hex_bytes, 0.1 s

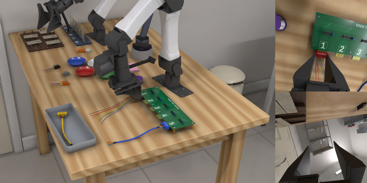R -434 656 1689, -62 34 -71, 74 -6 -67, 75. L 10 739 1236, 15 99 6, 42 -1 -91, 31. Camera 767, 1 51 86, 100 -1 0

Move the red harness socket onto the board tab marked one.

800800800800800800000800800800800800800512
